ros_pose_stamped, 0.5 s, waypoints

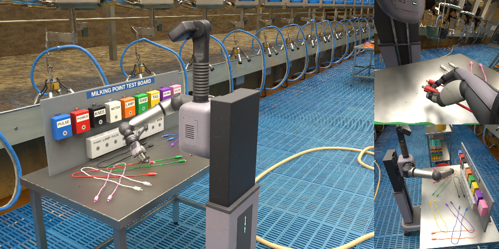R 348 -18 848, -53 -34 -78, -54 84 0, 4, tips 13 28 105, 14 50 105, 5 38 53, -8 36 47. Base. Camera -728 1193 1530, 55 -78 -30, -82 -58 0
pose: {position: {x: 0.3484, y: -0.0175, z: 0.8479}, orientation: {x: 0.266, y: -0.904, z: 0.095, w: 0.321}}
gripper: {position: 0.0036}
thumb: {thumb_x: 0.0135, thumb_y: 0.0279, thumb_z: 0.1046}
index: {index_x: 0.0136, index_y: 0.0503, index_z: 0.1053}
middle: {middle_x: 0.0053, middle_y: 0.0380, middle_z: 0.0526}
ring: {ring_x: -0.0084, ring_y: 0.0357, ring_z: 0.0471}
base: {forward: 0.0000, left: 0.0000, turn_left: 0.000}

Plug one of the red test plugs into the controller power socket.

pose: {position: {x: 0.3549, y: -0.0119, z: 0.8799}, orientation: {x: 0.394, y: -0.856, z: 0.164, w: 0.291}}
gripper: {position: 0.0000}
thumb: {thumb_x: 0.0146, thumb_y: 0.0393, thumb_z: 0.1011}
index: {index_x: 0.0152, index_y: 0.0395, index_z: 0.1020}
middle: {middle_x: 0.0053, middle_y: 0.0380, middle_z: 0.0525}
ring: {ring_x: -0.0084, ring_y: 0.0358, ring_z: 0.0469}
base: {forward: -0.0002, left: -0.0001, turn_left: 0.000}
